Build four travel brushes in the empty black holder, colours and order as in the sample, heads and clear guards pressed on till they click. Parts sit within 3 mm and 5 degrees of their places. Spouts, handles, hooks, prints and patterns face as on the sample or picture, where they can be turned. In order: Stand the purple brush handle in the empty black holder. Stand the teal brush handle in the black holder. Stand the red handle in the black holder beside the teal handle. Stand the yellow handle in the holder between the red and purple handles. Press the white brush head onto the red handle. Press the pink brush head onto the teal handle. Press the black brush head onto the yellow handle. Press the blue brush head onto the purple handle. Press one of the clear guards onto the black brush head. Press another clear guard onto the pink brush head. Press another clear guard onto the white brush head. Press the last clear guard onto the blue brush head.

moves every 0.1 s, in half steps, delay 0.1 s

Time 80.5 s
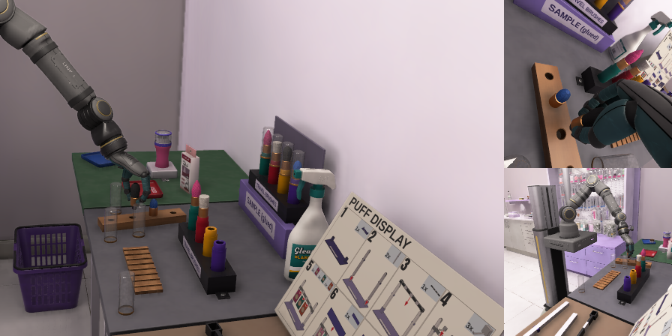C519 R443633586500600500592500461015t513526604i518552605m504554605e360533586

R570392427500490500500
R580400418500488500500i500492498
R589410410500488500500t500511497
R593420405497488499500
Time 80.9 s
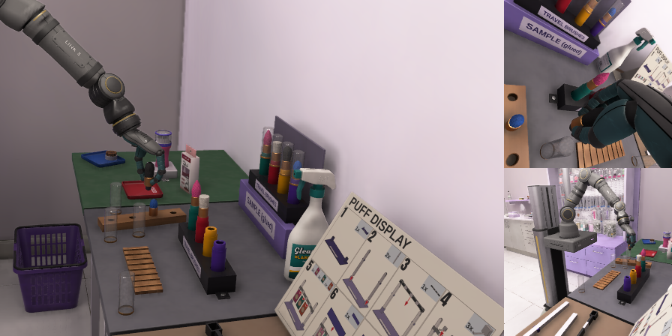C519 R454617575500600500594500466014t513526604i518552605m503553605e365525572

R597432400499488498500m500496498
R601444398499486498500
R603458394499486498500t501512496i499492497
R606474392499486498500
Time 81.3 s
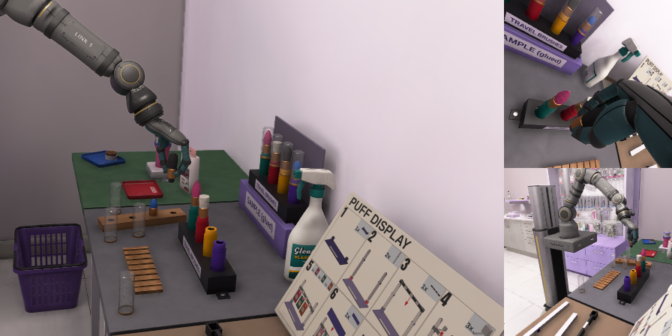C519 R469608560500600499596500473014t512526604i518552605m503553605e373526561

R605500393499486498500t501513496
R600528396499486498500
R582560412499486498500
R562580434
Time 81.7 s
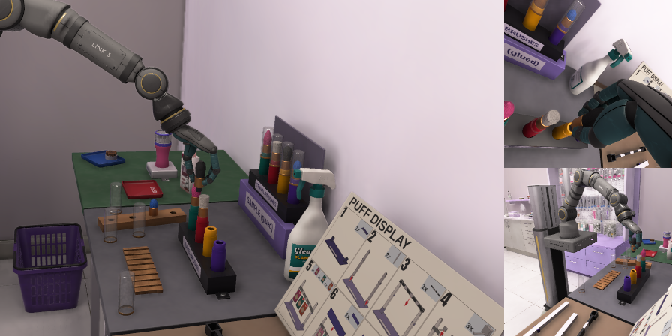C519 R484610544500600498598499480014t512526604i518552605m503553605e385533551

R538582459502492499500
R519568478
R508542490
R501522497499498498500
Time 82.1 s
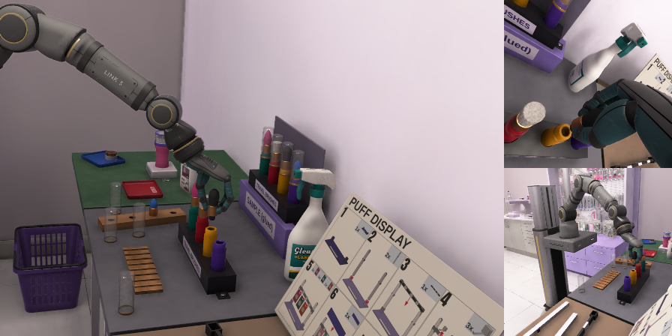C519 R489621539501600499599499483014t512526604i518552605m503553605e392540547

hold
hold
R500500500500500500500
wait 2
R500502500502500499500
R499504498
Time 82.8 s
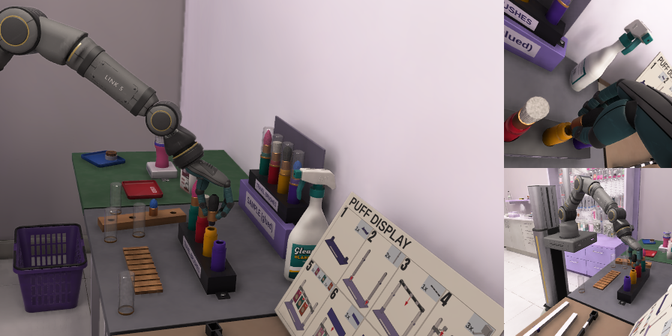C519 R489622539501600499599499484014t512526604i518552605m503553605e392540547

R499508498503500498500
R499512498
R499516498
R500518500
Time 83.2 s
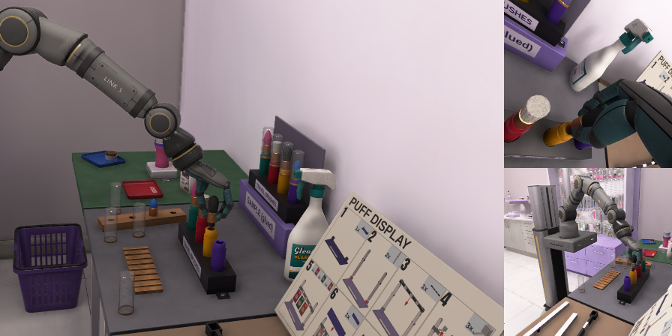C519 R489623539502600500599498484014t512526604i518552605m503553605e393540546

R500520500
R500520500
R500518500
R500516500
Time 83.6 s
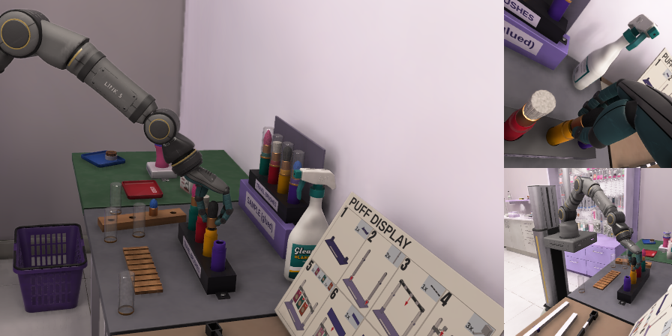C519 R489626539502600500599498484014t512526604i518552605m503553605e394541546

R500512500
hold
hold
R500502500t501510497i499494498
